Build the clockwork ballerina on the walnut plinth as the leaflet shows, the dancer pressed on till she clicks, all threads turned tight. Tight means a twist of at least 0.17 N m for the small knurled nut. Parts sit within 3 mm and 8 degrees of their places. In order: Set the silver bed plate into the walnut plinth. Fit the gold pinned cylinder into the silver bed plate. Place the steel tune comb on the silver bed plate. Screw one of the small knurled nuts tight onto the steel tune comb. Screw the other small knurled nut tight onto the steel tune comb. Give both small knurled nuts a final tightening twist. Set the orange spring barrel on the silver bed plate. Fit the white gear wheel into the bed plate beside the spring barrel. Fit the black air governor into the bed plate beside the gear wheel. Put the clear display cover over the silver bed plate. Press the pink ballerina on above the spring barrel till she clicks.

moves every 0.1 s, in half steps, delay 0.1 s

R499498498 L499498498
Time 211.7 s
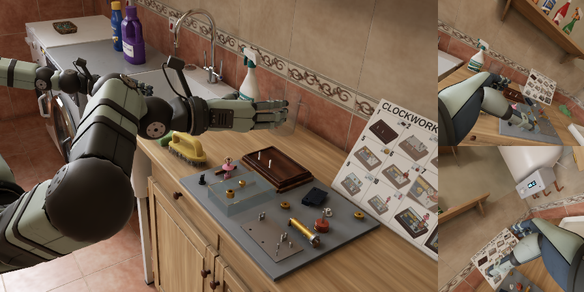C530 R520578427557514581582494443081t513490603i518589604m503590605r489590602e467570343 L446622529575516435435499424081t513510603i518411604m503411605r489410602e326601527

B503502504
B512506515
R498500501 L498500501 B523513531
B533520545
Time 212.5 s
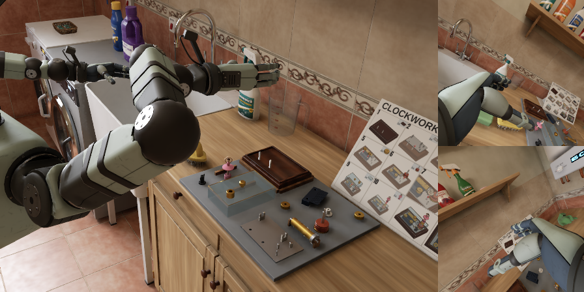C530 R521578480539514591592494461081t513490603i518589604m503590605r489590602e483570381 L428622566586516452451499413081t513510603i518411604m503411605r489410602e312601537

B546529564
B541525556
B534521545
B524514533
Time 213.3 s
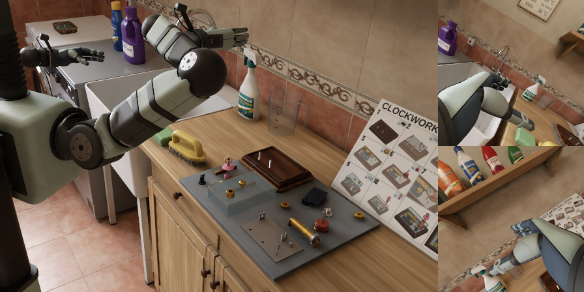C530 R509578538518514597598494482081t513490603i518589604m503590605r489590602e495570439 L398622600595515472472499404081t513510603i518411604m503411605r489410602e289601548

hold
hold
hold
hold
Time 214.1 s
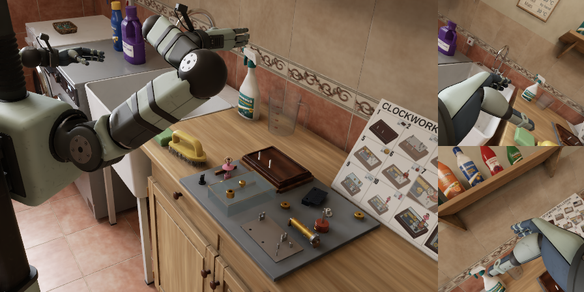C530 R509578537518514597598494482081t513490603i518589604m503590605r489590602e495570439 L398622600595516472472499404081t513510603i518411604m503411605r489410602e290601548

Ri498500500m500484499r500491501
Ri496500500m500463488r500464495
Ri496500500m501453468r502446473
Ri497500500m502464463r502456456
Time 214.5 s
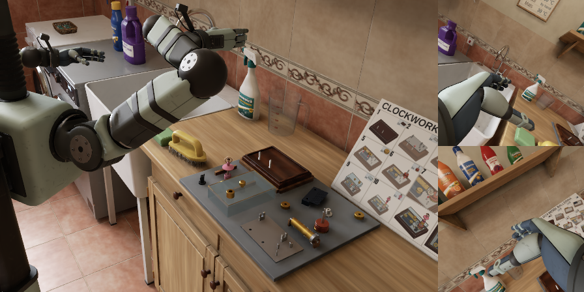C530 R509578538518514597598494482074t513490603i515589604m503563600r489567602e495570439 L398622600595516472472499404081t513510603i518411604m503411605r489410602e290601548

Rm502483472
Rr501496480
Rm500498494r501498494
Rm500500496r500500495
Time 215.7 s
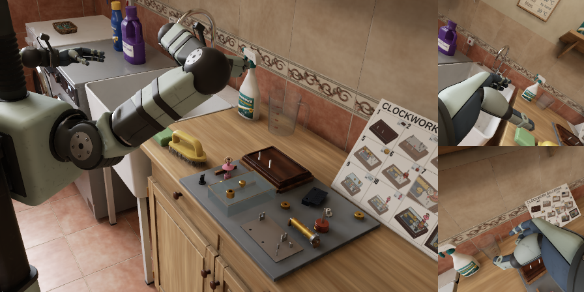C530 R516605540517547587597507477034t513507605i513571605m505537563r491534555e497571446 L398622600595516472472499404081t513510603i518411604m503411605r489410602e290601548

R532592463462512524500t500510500i500489500e496494512
R532588452464512523500t500509500i500489500e497498510
R533580443466514522500t500508500i500496500e496496506
R531576433465514521500t500503500i500496500e500498504
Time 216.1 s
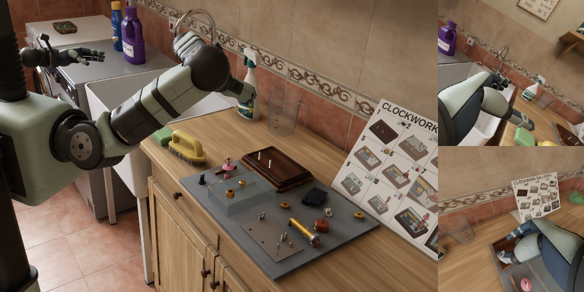C530 R523626532514571569593516466016t513519605i513558605m505537563r491534555e496571448 L398622600595515472472499404081t513510603i518411604m503411605r489410602e290601548

R531568427469516519500t500503500i500497500e496494502
R530564421471516518500t500503499i500496499e497496499
R531558416472518516500t501515496i502486496m500500498r500500498e496496500
R530554410472518516500t500502500i500499500m499500500r500500501e494490500
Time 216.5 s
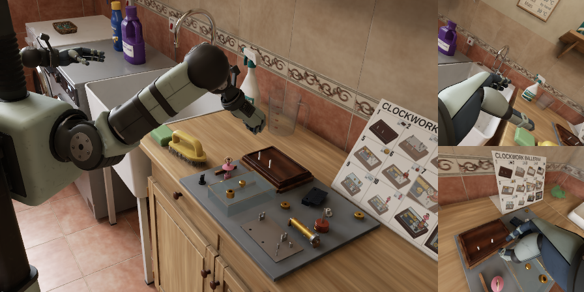C530 R530641516509586550585519451009t513524604i513554605m505537563r491534555e496570447 L398622600595516472472499404081t513510603i518411604m503411605r489410602e290601548

R529546406474518515500t500507498i500494498m500500499r500501500e492488501
R529540406475518512500t501515494i502486494m500500498r500501498e490488502
R527538403477518512500t500496501i499504501m500500501r500500501e494494502
R527534401476520510500m500500501r500499501e493492505
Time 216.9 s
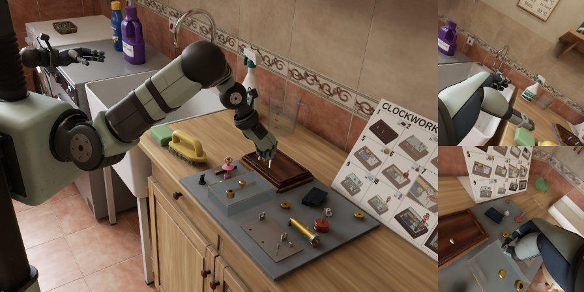C530 R536652495505595531576516437000t513535601i515543602m505537561r491534554e494568446 L399622600595516472472499404081t513510603i518411604m503411605r489410602e290601548

R526528399478520509500t499491503e496494506
R525524397478520509500e495494509
R523518398479520506500e498498505
R523514402481518506500e497498510
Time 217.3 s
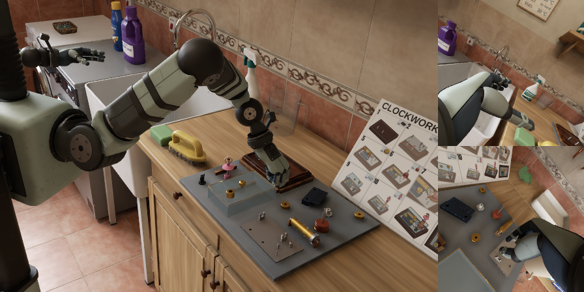C530 R542658473502599514565510424007t512525604i513553605m505537562r491533556e493567446 L399622600595516472472499404081t513510603i518411604m503411605r489410602e290601548

R519510414484516504500e497496514
R514504427486514502500e500500511
R508502445489512500500
R505500459492508501500
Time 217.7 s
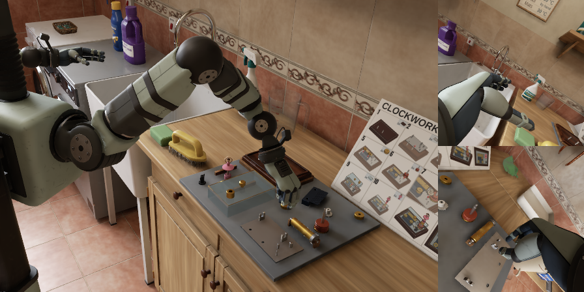C530 R546660456500600503555502417007t512525604i513553605m505537562r491533556e493566447 L399622600595516472472499404081t513510603i518411604m503411605r489410602e290601548

R503498475
R500500489498502501500
R498500496
hold
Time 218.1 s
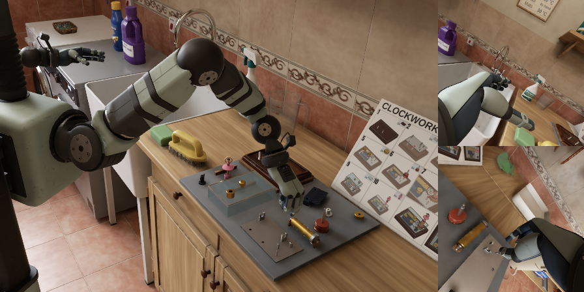C530 R547660452500600500553500415007t512525604i513553605m505537562r491533556e493567447 L399622600595516472472499404081t513510603i518411604m503411605r489410602e290601548

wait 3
R497498499
hold
hold
R498502496
R498518494
R496538491
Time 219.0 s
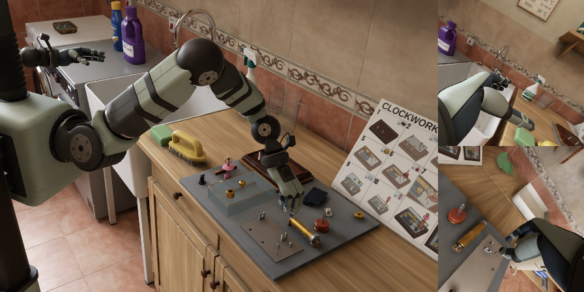C530 R546660452500600500553500415007t512525604i513553605m505537562r491533556e493567447 L399622600595516472472499404081t513510603i518411604m503411605r489410602e290601548

R498554490
R499562492499502498500
R498558496
R497548499500500500500
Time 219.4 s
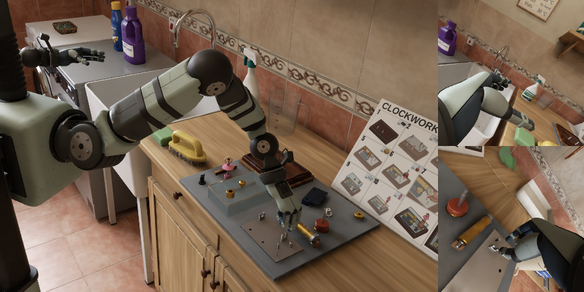C530 R546672450500600500552500415007t512525604i513553605m505537562r491533556e498573448 L399622600595516472472499404081t513510603i518411604m503411605r489410602e290601548

R497534499
R499522498
R499510498
hold
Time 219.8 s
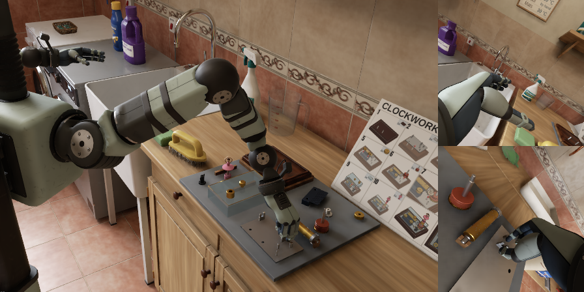C530 R546679450500600500552500415007t512525604i513553605m505537562r491533556e501578450 L399622600595516472472499404081t513510603i518411604m503411605r489410602e290601548

hold
R500502500
R500506500
hold
hold
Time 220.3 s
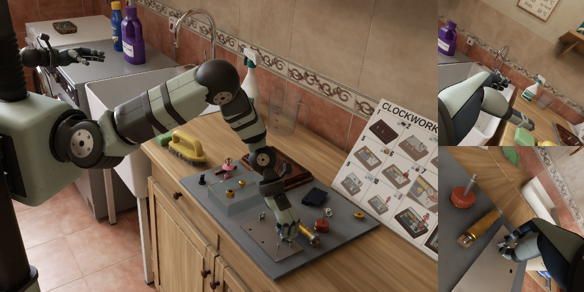C530 R546680450500600500552500415007t512525604i513553605m505537562r491533556e502579450 L399622600595516472472499404081t513510603i518411604m503411605r489410602e290601548

hold
hold
Ri499502501
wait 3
R498496496
R498494496503500501500
hold
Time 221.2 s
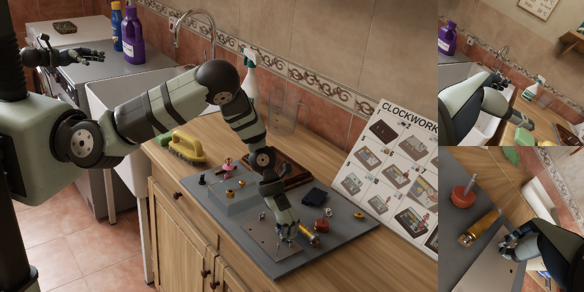C530 R546680450500600500552500415007t512525604i513553606m505537562r491533556e501579450 L399622600595516472472499404081t513510603i518411604m503411605r489410602e290601548

hold
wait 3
Rt500504500i500496500
Rt501505500i501494500
Rt500505500i501493500
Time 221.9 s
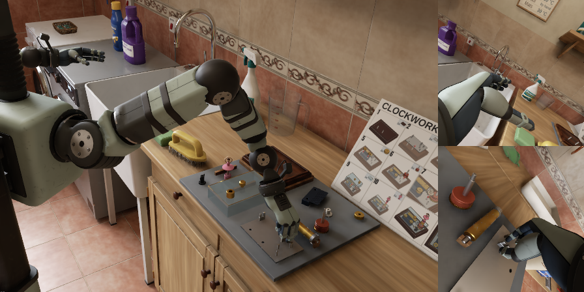C530 R546679450499600501552501415005t512527605i513552606m505537562r491533556e501578449 L399622600595516472472499404081t513510603i518411604m503411605r489410602e290601548

Rt500505500i501493500
Rt500505500i501494499
R499498498t501503499i501495498
Rt501512495i502488494m500500498r500501498
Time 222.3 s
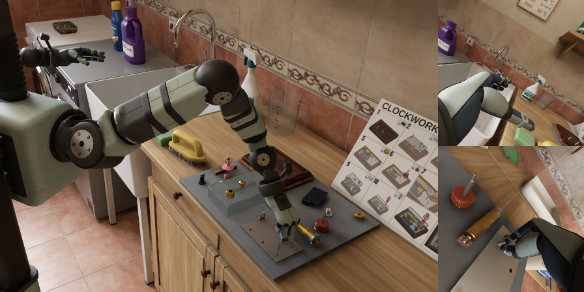C530 R546679450499600501552501415000t513531605i514545606m505537562r491533556e501578449 L399622600595516472472499404081t513510603i518411604m503411605r489410602e290601548

Rt502521490i504480489m500500497r500500497
Rt503525488i505478488
Rt501516493i503485493m500500497r500500498
Rt500510496i501491496r500500498
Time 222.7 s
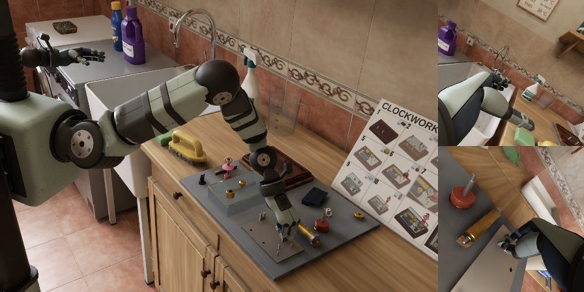C530 R546679450499600501552501415000t514534603i514541604m505537559r491534553e501578449 L399622600595516472472499404081t513510603i518411604m503411605r489410602e290601548

Ri502491496m500500497r500500498
Rr500500498
Rt500512496i502489496m500500497r500500498
hold
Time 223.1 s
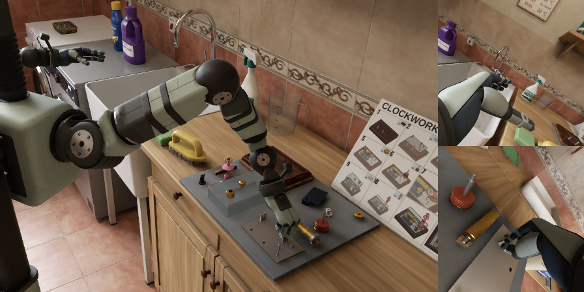C530 R546679450500600501552501415000t514533604i515542604m505537556r491534551e501578449 L399622600595516472472499404081t513510603i518411604m503411605r489410602e290601548

Ri501489495m500500498r500501498
Rt500513495i501488495m500500498
Rm500501498r500501498
Rt500515494i500487494
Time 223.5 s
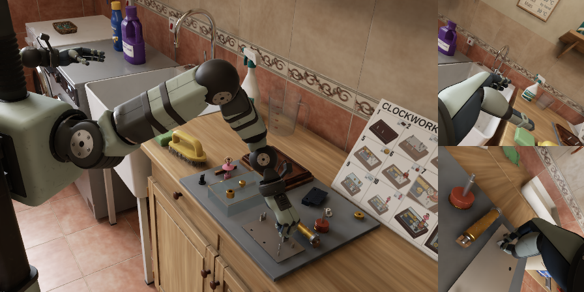C530 R546679450500600501552501415000t515533604i520541605m505537554r491535548e501578449 L399622600595516472472499404081t513510603i518411604m503411605r489410602e290601548

Rt500518492i496486492r500501499
Rt502520491i497484491
Rt505517493i501484492r500501499
R497492497t505519491i503481490
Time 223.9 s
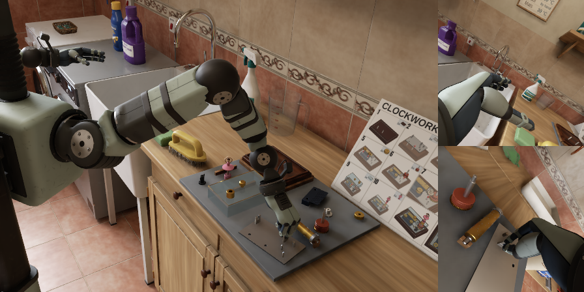C530 R547679450500600501552501415000t509534604i515542605m505538553r491536547e501578449 L399622600595516472472499404081t513510603i518411604m503411605r489410602e290601548

R497476497t506522490i504478488
R500454500t505515494i503485493
R499432503t505511496i502488495
R500420517t505512495i503487493
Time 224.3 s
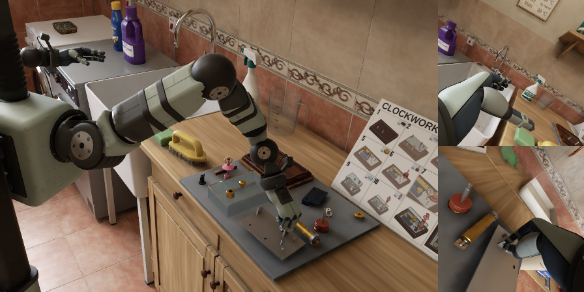C530 R547673450500600501552501415000t509535603i514542605m505538553r491536546e499575448 L399622600595516472472499404081t513510603i518411604m503411605r489410602e290601548

R504420542t505515494i503483492e477468522
R511436569t505519492i504480490
R514460587t506522490i505478488
R515480595t507524488i505476485
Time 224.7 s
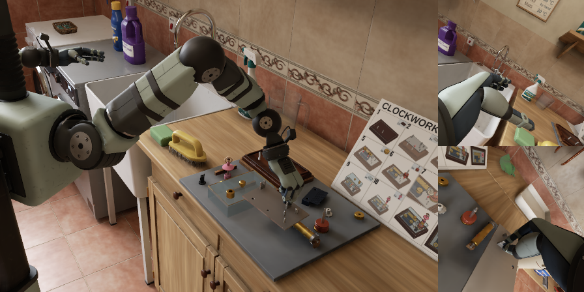C530 R548658461500600501552501415000t509535603i515541605m505538553r491536546e494568452 L398622600595516472472499404081t513510603i518411604m503411605r489410602e290601548

R517488599t507526486i505473483
R517490599i506474483
R514492598
R514492598
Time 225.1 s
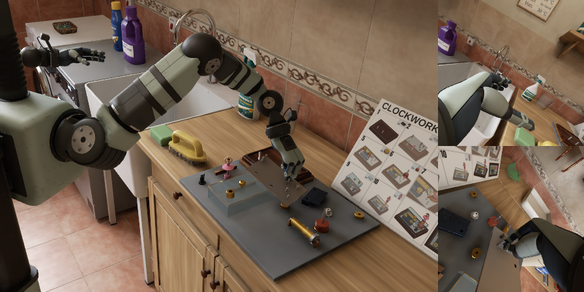C530 R552656483500600500552501415000t508537602i515541605m505538553r491536546e493571471 L399622600595516472472499404081t513510603i518411604m503411605r489410602e290601548

R514492598
R517492599t509521489
R516492597
R516494593t513519490
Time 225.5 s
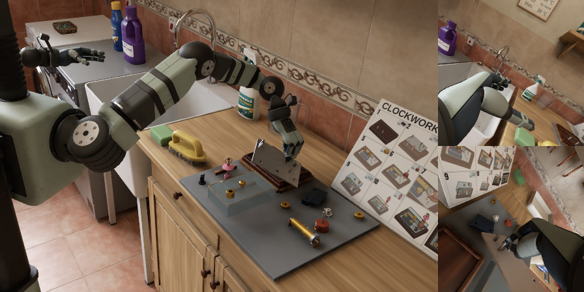C530 R555655504499600500552501414000t504541600i515539604m505538553r491536546e489582490 L399622600595516472472499404081t513510603i518411604m503411605r489410602e290601548

R515494589502498499500t512519490i505478485
R512498582t508512494i502494496
R508504568i500497498
R503510544t507510495i501496498
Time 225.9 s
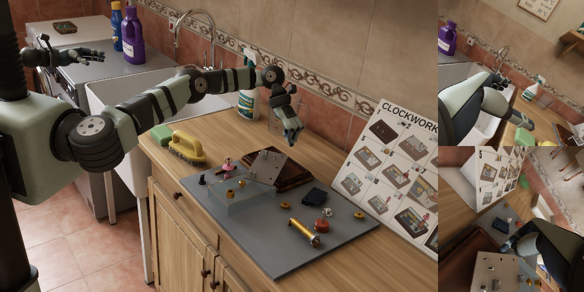C530 R558655523500600501552501415000t508549597i518523595m505539552r491536546e485604505 L398622600595515472472499404081t513510603i518411604m503411605r489410602e290601548

R501518519501500502500i501495496
R501516502
R500508496502500499500
Rt505503499i500501501m500500499r500501499
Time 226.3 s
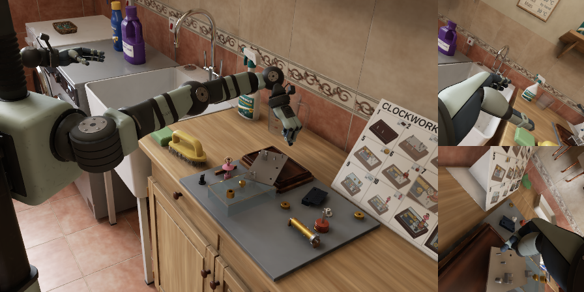C530 R559658528499600500552501415000t510549597i518523595m505539553r491536546e486613505 L398622600595515472472499404081t513510603i518411604m503411605r489410602e290601548

Rt503495503i499509506m500501498r500501498
Rt503488505i498515508
Rt502483506i498517508m500497510r500497510
Rt502486506
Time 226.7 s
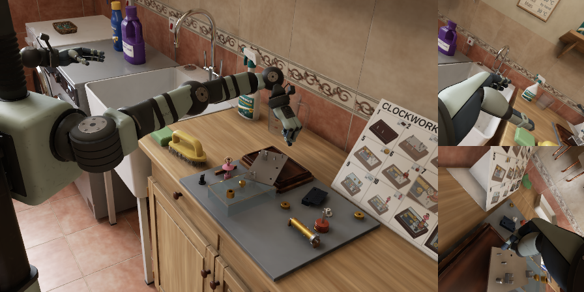C530 R559658528500600501553501415000t509545599i516531600m505540552r491537545e486612506 L398622600595515472472499404081t513510603i518411604m503411605r489410602e290601548

Rt502489504i499511505
hold
R498500494t504495502
R497500493t503496502i500506502
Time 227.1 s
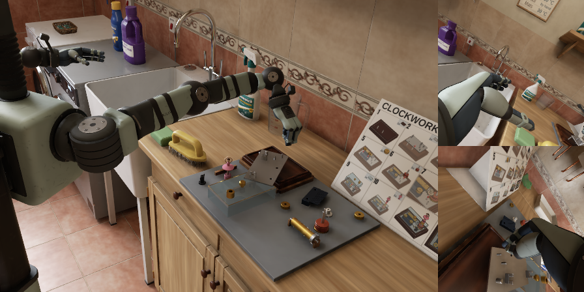C530 R559658528500600501552501415000t507538602i516537604m505537562r491534555e486612506 L398622600595515472472499404081t513510603i518411604m503411605r489410602e290601548

hold
Rt503496502i501507502
R498498496t503497502
Rt503496500i501503501m500500499r500500499
